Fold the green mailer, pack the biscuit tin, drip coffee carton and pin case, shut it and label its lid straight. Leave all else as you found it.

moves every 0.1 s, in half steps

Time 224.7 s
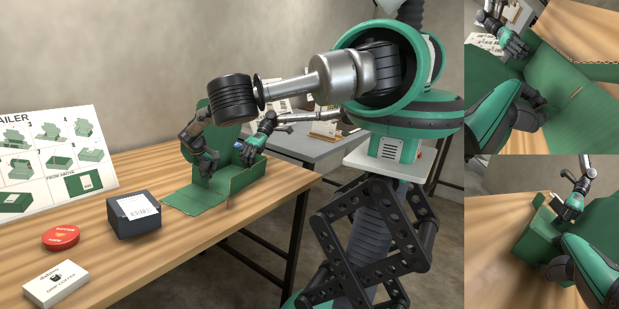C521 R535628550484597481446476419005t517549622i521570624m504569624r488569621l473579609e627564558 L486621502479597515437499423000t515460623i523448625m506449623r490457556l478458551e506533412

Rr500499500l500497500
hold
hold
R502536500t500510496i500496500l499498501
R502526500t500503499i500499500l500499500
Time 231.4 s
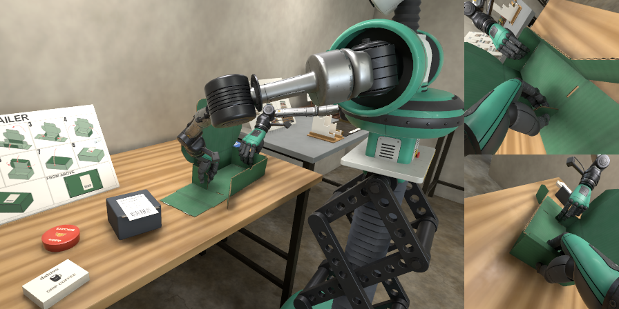C521 R535625550495600493443491418005t516548622i521567625m505568624r487568621l473569609e627561561 L487623502481597514436499423011t515467623i524441625m506441623r490458558l478459552e506533413

L500496500t500518501i500481500m500480502r500502507l501502506
L500496500t500516501i500483500m500483501l500501503
L500496500r500500504
L500496500r500500502l500500502
L500474500r500500502
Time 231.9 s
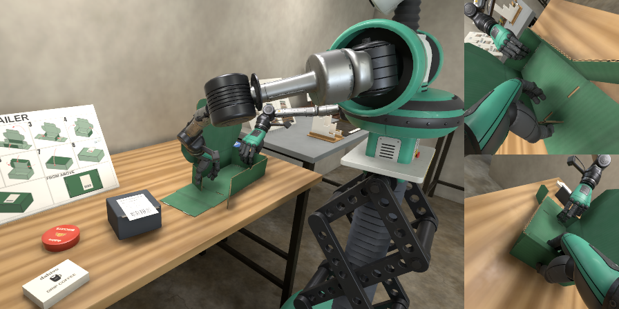C521 R535625550495600493443491418005t516548622i521566625m505568624r487568621l473569609e627561561 L487622502481597514436499423050t515486624i524421625m506421625r490459564l478460556e506533412

L500434500
L502404500r500500502l501500502e491446475
L510396501498500498500e492442477
Rt501512495i500490497r501499500l501499500 L533418512499498490500e495458487
L564452525498496482500l500501501
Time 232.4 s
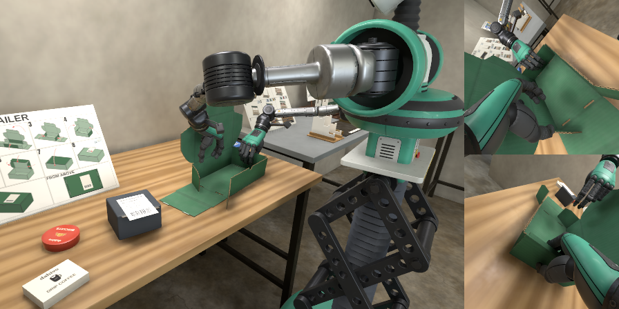C521 R535625550495600493443491418005t516548622i521566625m505568624r487568621l473569609e627561561 L491600504485598514437501422051t515486624i524421625m506421625r490459566l479460559e505522407

L589484536496496477500
L598496541497494475500
L598500539499494476500
L599502537498496478500e499506530
L599506533498496482500e499502532
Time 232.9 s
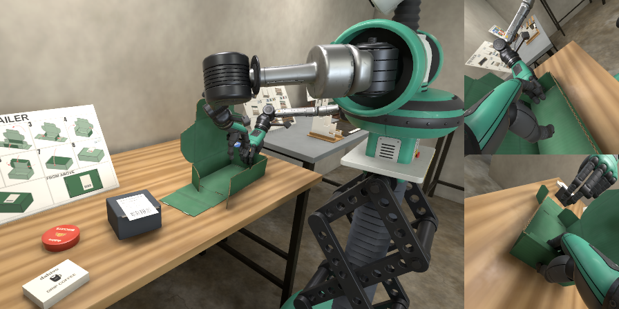C521 R535625550495600493443491418004t516548622i521567625m505568624r488568622l474569609e627561561 L517599513504599511442511420050t515486624i524421625m506421625r490459566l479461560e504522413

L601514529500496486500e498500534
L604522523e498500536
L603524519500500496500e499492544
L587540517
L558566518
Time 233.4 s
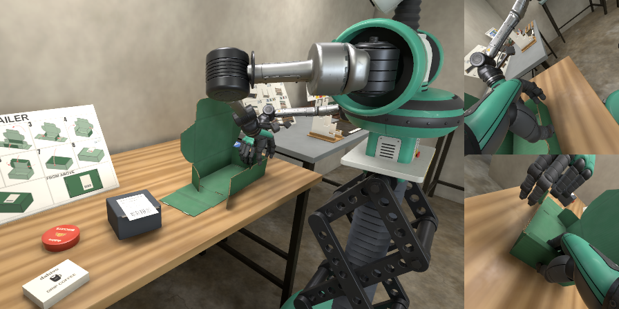C521 R535625550495600493443491418004t516548622i521567625m505568624r488568622l474569609e627561561 L541607519509599511443514419050t515486624i524421625m506421625r490459566l479461560e504522423

L528574519
L502554518
L484526516
L480510514
L483502512
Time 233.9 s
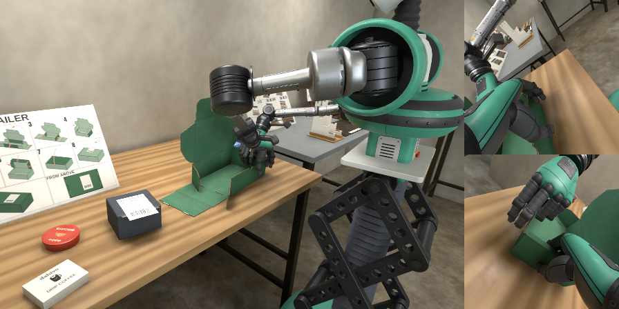C521 R535625550495600493443491418004t516548622i521567625m505568624r488568622l474569609e627561561 L541617523509599511443514419050t515486624i524421625m506421625r490459566l479461560e506531429

L487500509
L491500505m500500501
Rt502512495i500489497m500498500l499500500
L496498504
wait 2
R502504498 L494500503
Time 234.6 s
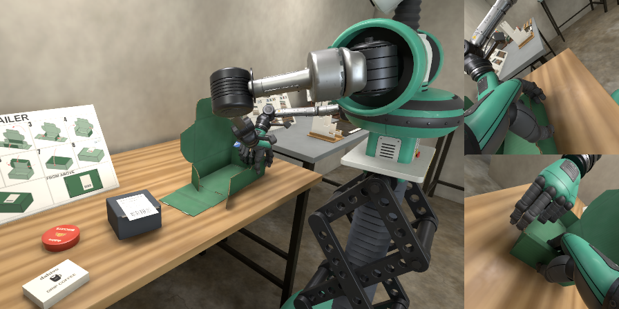C521 R535625550495600493443491418004t516548622i521567625m504568625r488568622l473569609e627561561 L540617524509599511443514419050t515486624i524421625m507421626r490459566l479461560e507532429

R502506498i499489497l501499500 L491500505
R504508496 L489500505
R504508496500500498500 L487500507
L487500509m497500499
L487498509
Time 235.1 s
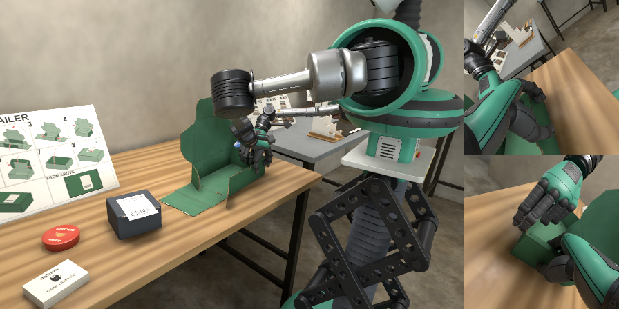C521 R535625550495600493443491419004t515548622i520567625m504568625r488568622l473569609e627561561 L539617525509599511442514419050t515486624i524421625m507421625r490459566l479461560e507533430

hold
hold
hold
L500496498
L509488495m497499501e494478499
L512460499e490458501
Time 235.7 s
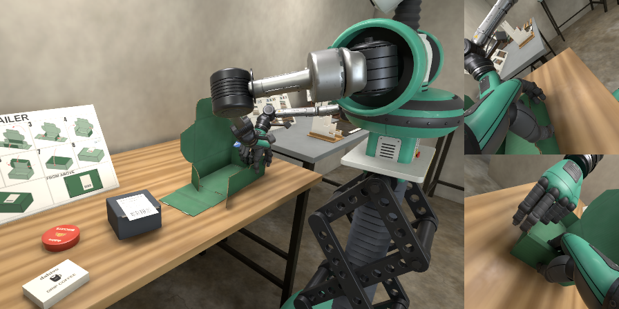C521 R535625550495600493443491419004t515548622i520567625m504568625r488568622l473569609e627561561 L539617525509599511443514419050t515486624i524421625m506421625r490459566l479461560e507531430

L507436511
Rt504512495m500498499r499498500 L482446538m501500500
L461474560m502501500
R502508498 L466500551
L483512524
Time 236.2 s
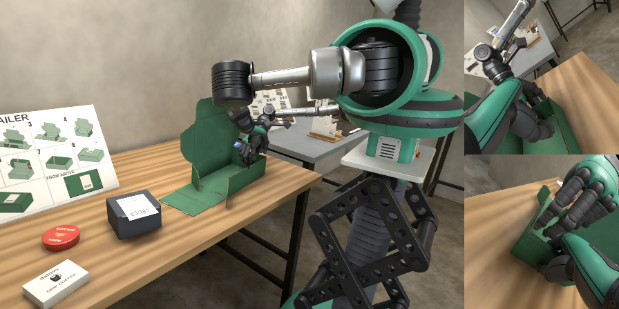C521 R535625550495600493443491418004t516548622i521567625m504568625r487568622l473569609e627561561 L535607534509599511443514419051t515486624i524421625m505421626r490459566l479461560e507529435

L495512506m501500500
hold
Lr500501500
hold
hold
hold
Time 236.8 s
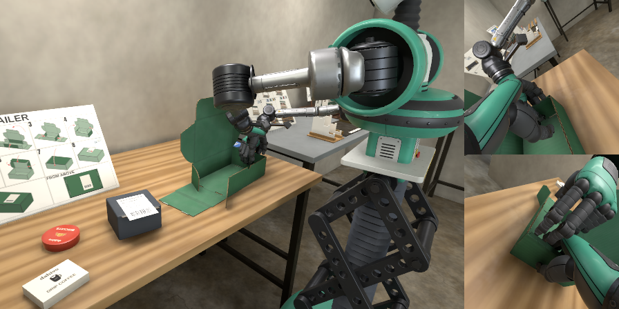C521 R535625550495600493443491418004t516548622i521567625m504568625r487568622l473569609e627561561 L534608535509599511444514419050t515486624i524421625m506421626r490460566l479461560e507530436

Rr501497499l499500500 L500500498
hold
L500500498r499499500
Lr500499500
Rr500498500l501498500
hold
L500500502
L502502504
L502506504
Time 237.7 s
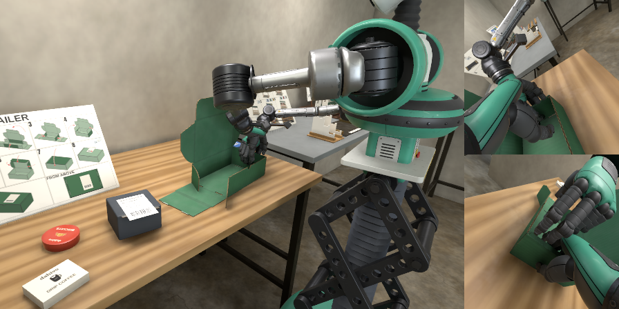C521 R535625550495600493443491418004t516548622i521567625m504568625r487568622l473569610e627561561 L534609534509599511444514419050t515486624i524421625m506421626r490460566l479461560e507530435

L502512502
R502508498 L502516502
R502510498 L502522500e503506508
L502526500
R500512498 L502532500
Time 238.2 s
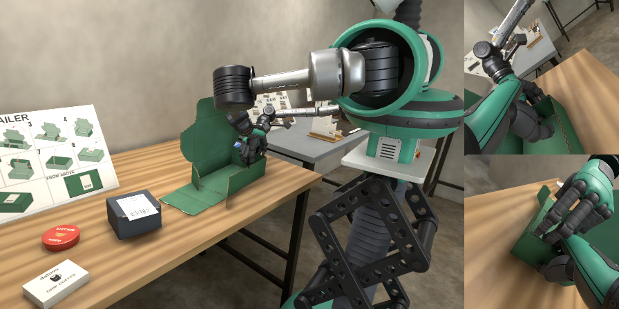C521 R535626550494600492443490418004t516548622i521567625m504568625r487568622l473569610e627561561 L534609535509599513444516419050t515486624i524421625m506422625r490460565l479461560e507531435

L502534500r499499502
R500510496 Lm500498501
Rt503511495i500488497r500497499
hold
Li499502501m499498501r500499502
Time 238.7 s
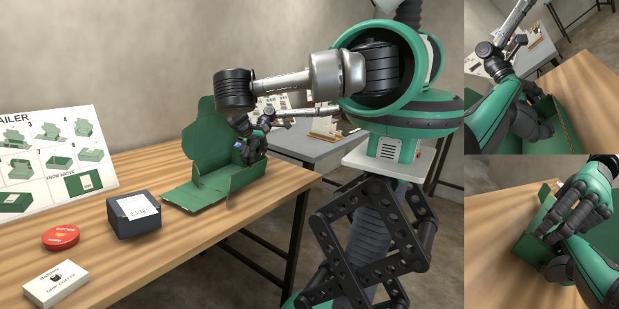C521 R535626550494599492443490419004t516548622i521567625m504568624r487568622l473568610e627561560 L534610535510598515444518419051t515486624i524419625m507421625r490460565l478461560e508532435

hold
L502522498i499503501r500498503
L500510498
L502500498
L502492500i500504500m500498501
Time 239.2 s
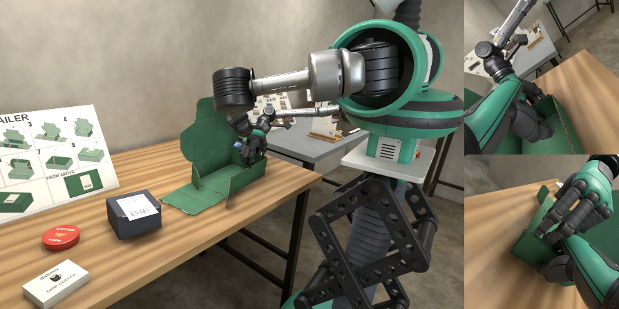C521 R535626550494599492443490418004t516548622i521567625m504568624r487568622l473569610e627561560 L534610534510599513444516419051t515486624i523420626m506421625r490460567l478461560e507531435

L504486500
R502510498 L502482500i500500499
L500486498m500501500r500500499
Li500498500m500501499
L500498500r500501499
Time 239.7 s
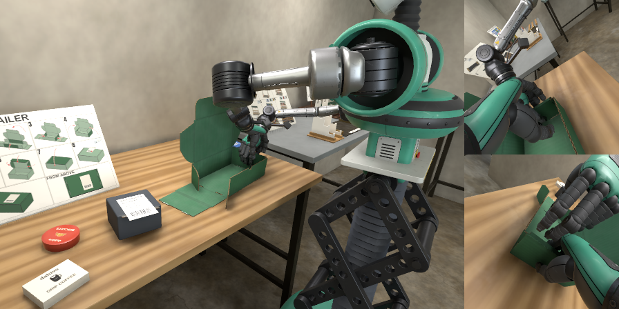C521 R535626550495600493443491418004t516548622i521566625m504568624r487568622l474568610e627561561 L535606534509599511444514419051t515486624i523422625m506420626r490459568l478461560e507528435

Lr500501499
hold
Lt497516500
Lt496519500
Lt496519499
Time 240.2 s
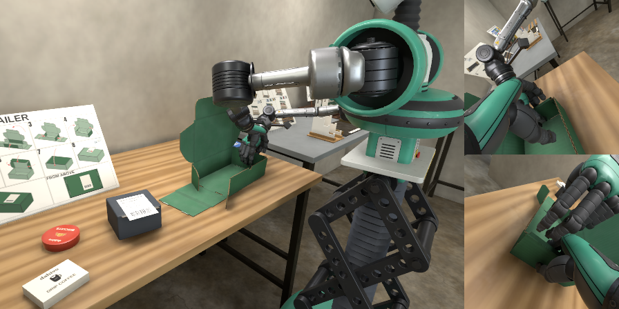C521 R535626550495600493443491418004t516548622i521566625m504568624r487567622l474568610e627561561 L535606534509599511443514419066t512501625i523421626m506420625r490460567l478461560e507528435

Lt498514498
Lt499508498
hold
Rt502512495l499499500
hold
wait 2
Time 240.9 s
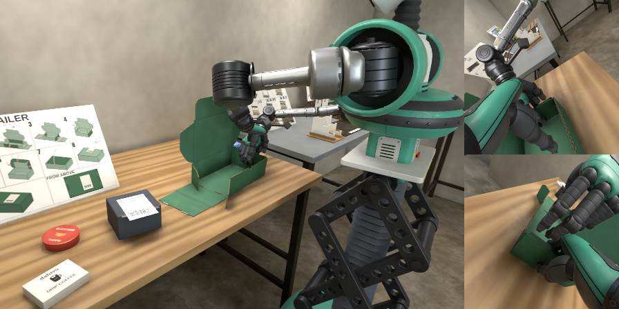C521 R535626550495600493443491418004t516548622i521566625m504568624r487567622l473568610e627561561 L535606534509599511443514419076t511512623i523421626m506420625r490460567l478461560e507528435

L502498498504486498500
L504494496506472499500e491460491
L508492497508464497500
L514494500509464495500
L519502496507468495500e529364590
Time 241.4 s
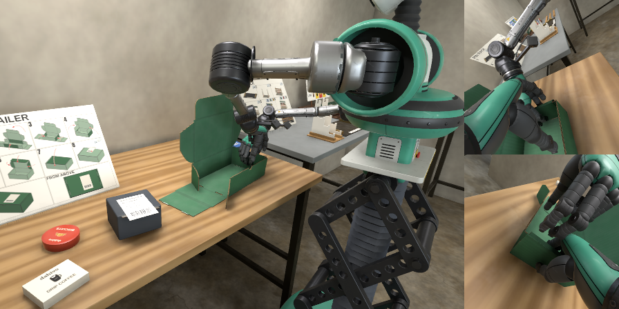C521 R535626550495600493443491418004t516547622i521566625m504568624r487567622l473568610e627561561 L537605534508598518463520409076t511512623i523421626m506420625r490460567l478461560e506516437

L505502492504470496500e540372593
Re502502498 L493506493504470500500e534428560
L499514494504474500500e517480526
L501522494504480500500e506510517
L500526496e498522504
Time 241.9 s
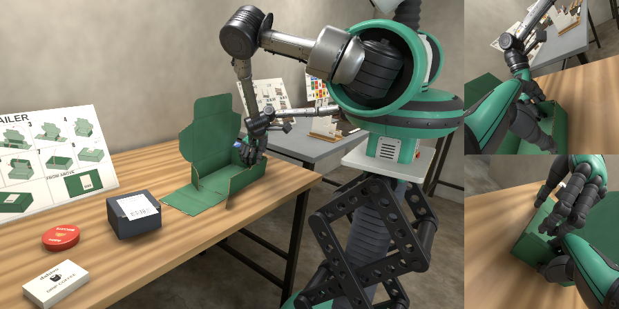C521 R535626550495600493443491418004t516547622i521566625m504568624r487567622l473568610e627561561 L538606533505597524484525404076t511512623i523421626m506420625r490460567l478461560e512500450

L502524498e498526504
Rt501512494m499499500l501498499 L500518502e500516504
L500512502
L498514500498502500500
Rm500499500l499500500 L498514502496506500500
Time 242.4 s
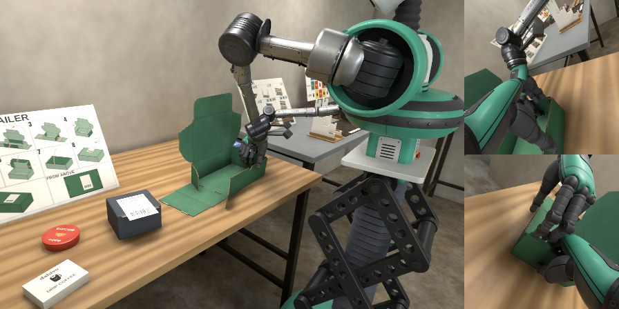C521 R535626550495600493443491418004t516547622i521566625m503568625r487567622l473568609e627561561 L538610533504597526486526404077t511512623i524420625m506420625r490460567l478461560e511504451

L498514502496510500500i500501500
L498514502496512500500
L496514502496514500500m501499501
L496514502496516500500t498499500m501498501
L498514502498516500500t496498500
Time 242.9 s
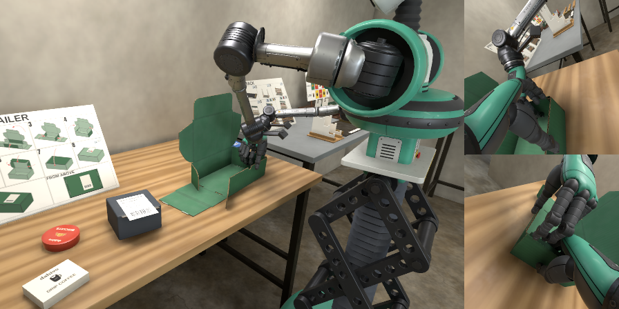C521 R535626550495600493443491419004t516547622i521566625m504568625r487567622l473568609e627561561 L537611534507597525477526406077t514512623i524419625m506422624r490460567l478461560e508510445

L496516502498514500500t495497500
Rt502512495l501499500 L496520500496510502500t494495500
L498524500t494493501m501496502
L500526502496504502500
L500528500496504500500
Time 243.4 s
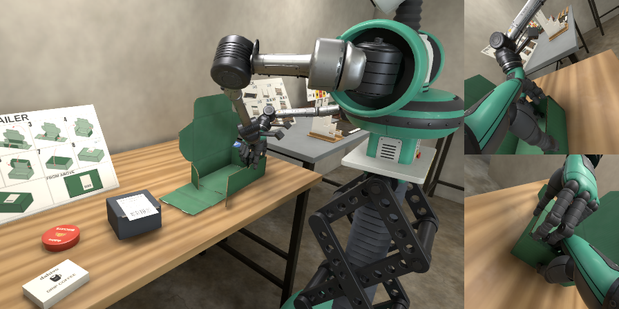C521 R535626550495600493443491419005t515547622i521566625m504568625r487567622l473568609e627561561 L537611534508596525471526408075t514510623i524419625m506423624r490460567l478461560e507517440

hold
L498528500494504501500t492502498
Lt491502498
Lt490496500
L500520500t490492501
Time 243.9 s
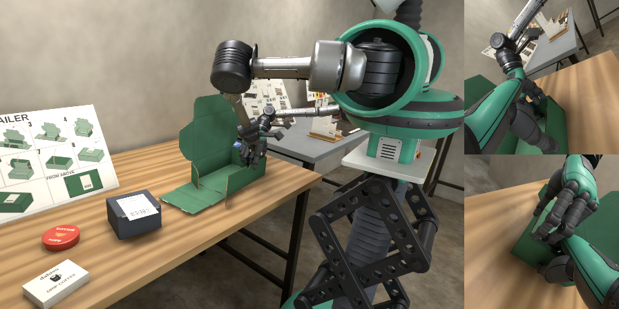C521 R535626550495600493443491419005t515547622i521566625m504568625r487567622l473568609e627561561 L537611534509596526471527408075t514511623i524419625m506423624r490460567l478461560e506519438

L498508498497502506500t489492500
L500498498501502510500t488492500
L500494498505500513500
L500492498508498515500t489503498
L498492498510496515500t491501498e513460528
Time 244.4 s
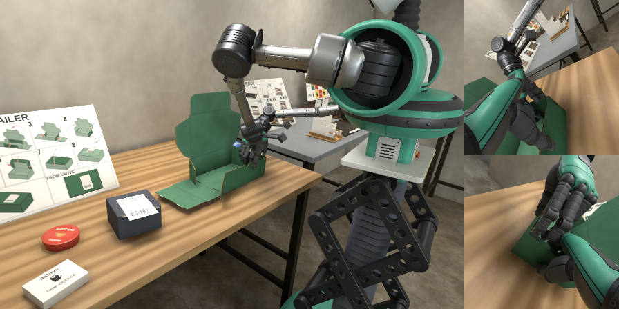C521 R535626550495600493443491419004t516548622i521567625m504568625r487566621l473568609e627561561 L537610533502595530471529409074t507508623i524419625m506420626r490460567l478461560e508509445

L496496498506496515500t493496499e513470526
L496504500497498510500t494493500
L496510502491500507500
L498512504492502503500t495493501
L498516502494502503500
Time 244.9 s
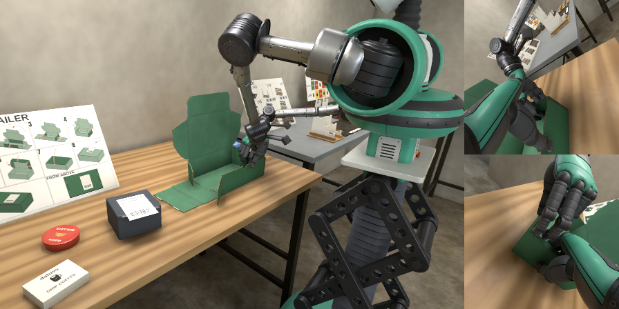C521 R535626550495600493442491419004t516548622i521567626m504568625r487566621l473568609e627561560 L537610533494595530471527408073t504507622i524420625m506420625r490460567l478461560e511504450

L496522502494502501500t495493501e501512506
L498526502494502501500i500503500e500518504
L498530502492502501500i500502500e500520504
L498532502t495493500e503520510
Le503518510
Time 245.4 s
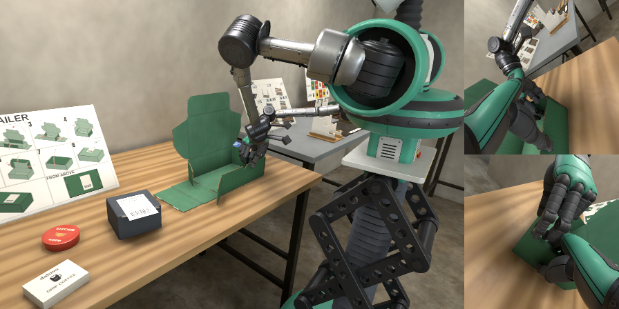C521 R535626550495600493442491419004t516548622i521567626m504568625r487566621l473568609e627561560 L537611533493595529471526408072t504507623i524418625m506421624r490460567l478461560e511505450

hold
L496532502492502501500
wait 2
R502512500t501509496r500499500l499500500
Rt501506498i500490497
R502514500t501504499m501500500
Rt501503499i500491497
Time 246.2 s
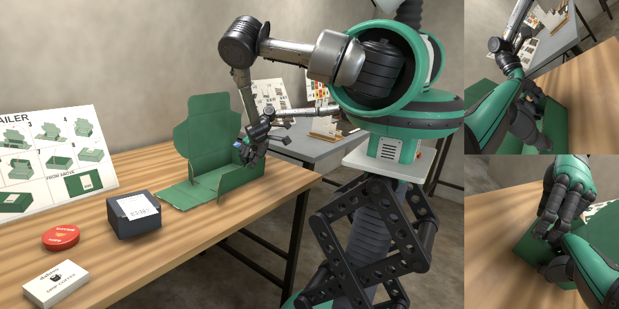C521 R535626550494600493442491419005t516547622i520567625m504568625r487566621l473568609e627561560 L537611533493595529471526408072t504506623i524417625m506421624r490460567l478461560e511506450

R502516500i500493498
Rt500503499r500499500
R502514502i501495499
Rt501504499
hold
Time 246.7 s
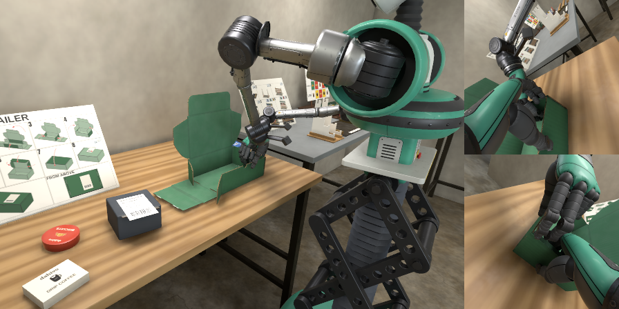C521 R535627549495600493443491419006t515545623i521566625m505568625r487565621l472568609e627562560 L537611533493595529471526408072t504506623i524417624m506421624r490460567l478461560e511506450

Rr500499500
Rt501507498i500494499l500499500
Rt503516493i499489497m500497499r500498499
Rt504525487i499485495m500495498r501497499l500498500
Ri499484495m500495498
Ri500483495l500498500
Rm500496499
Rl500498500
Rr500497499
hold
L496528502t511496502i500501501m501499501
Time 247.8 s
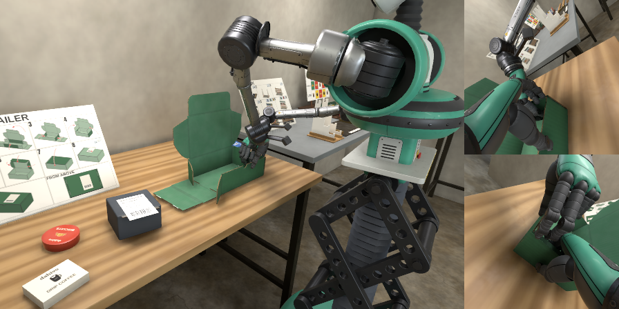C521 R535627550495600493443491419004t515547623i521566625m505566624r488564621l472564609e627562560 L537611533493595529471526408072t504506623i524417624m506421624r490460567l478461560e511506450

L498522500t511491502
L498514500t510487501i500501501
L500506498t504489500
L500494496t501490500
L497464488492504501500t501493500i499505500m500503499r500500499
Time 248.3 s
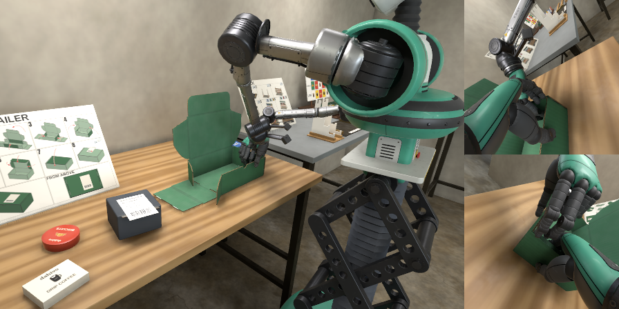C521 R535627550495600493443491418003t516547622i521566625m505566624r488564621l472564609e627562560 L536610533493596527470524408058t515492624i524418625m507421625r490460567l478461560e511503450

L488434481492510497500t500492500i500507500m500504499r500500498l500499498
L467436470489522493500t500493499i500508499m500505499r500500497l501499498
L444460458487530491500t500491499r500500497l501499498e451570360
L419480447485532492500t500501500i500497500m500496501r500500501l500500501e463602361
L410482444485532492500
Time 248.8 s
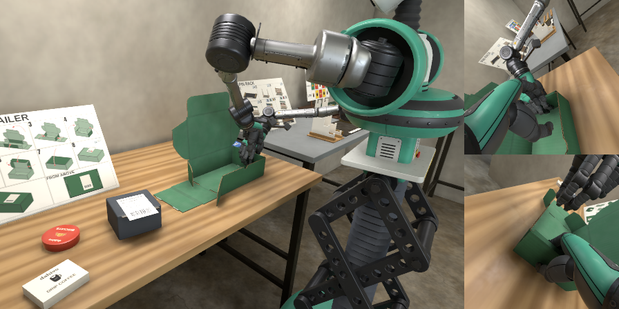C521 R535627550495600493443491418004t516547622i521566625m505566624r488564621l472564609e627561560 L527598524502598519454518413041t515481624i524425625m507425624r490460564l479460558e504508426

L406488443486528498500
L405492447491522505500
L403498449497514514500e502506464
L401502451498508518500e501498472
L401504451500504520500e501496474
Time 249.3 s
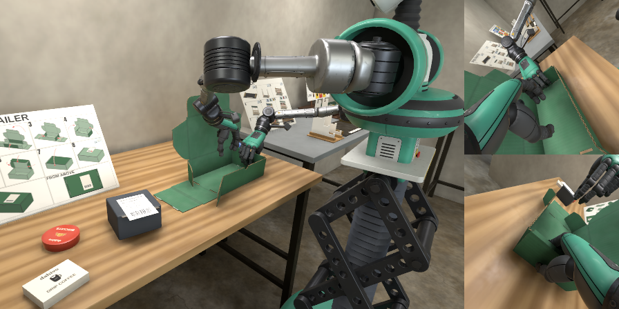C521 R535627550495600493443491418004t516547622i521566625m505566624r488564621l472564609e627561560 L503597510498599512440508421050t515486624i524421625m507421625r490460566l478461559e504516413

L402506453500504520500e503500474
L402504455500504520500e502502480
L410504458500506518500e502504486
L443504472499504512500
L477500489
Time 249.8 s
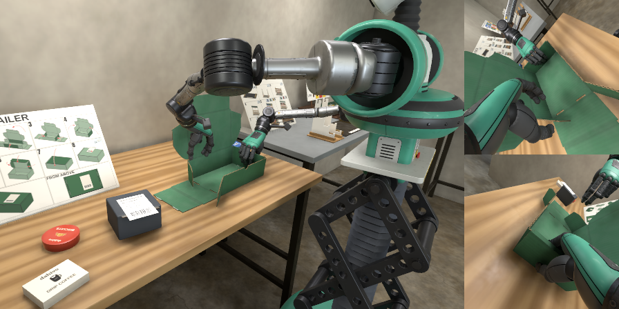C521 R535627550495600493443491418003t516547622i521566625m505566624r488564621l472564609e627562560 L481598499484598513436499423050t515486624i524421625m507421625r490460566l478461559e504516408

hold
hold
R502506502t503518491i499487496m500497499r500499500
Rt501506498i500495499m500499500
R502504502t500499500i500501500m500501500r500501500l500501500
Rt500499500i500501500m500501500r500501500l500502500
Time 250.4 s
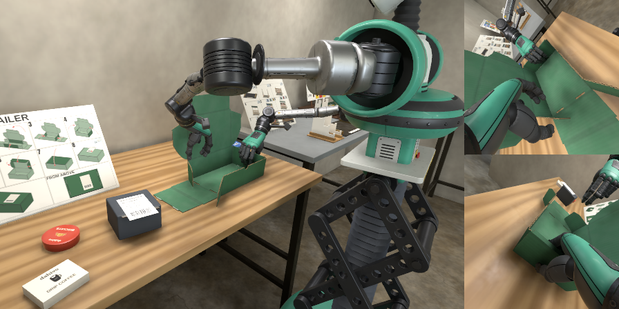C521 R535627550495600493443491418005t516546623i521567625m505566625r488565621l472564609e627562560 L480598499482598512436498423050t515486624i524421625m507421625r490460566l478461559e504516408

R502502502t500498500i500502500m500502500r500502500l500503500
Rt500498500i500502500m500502500r500503500l500503500
R500498500t500491500i500505500m500506500r500506500l500505500
R496498496t499480501i500509500m500509501r500508500l500507500 L500500500
Ri500507500r500506500l500505500
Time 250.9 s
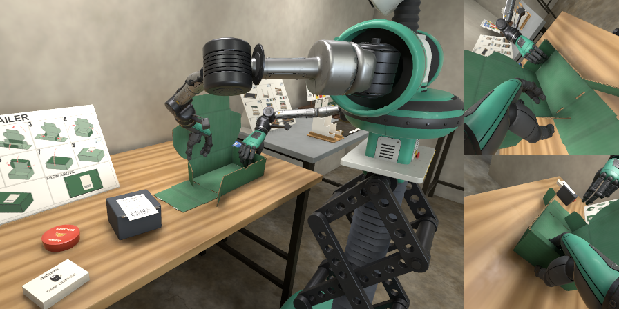C521 R535627550495600493443492418020t516538623i521573626m504573625r488571621l473571609e627562560 L480598499482598512436498423050t515486624i524421625m507421625r490460566l478461559e504516408

R495498493i500502500m500503500r500502500
R496498496t500494501i500497500m500499500r500498500
R496498496i500495500m500497500r500497500
R496498496i500495500m500496500
R496498496i500496500m500495500
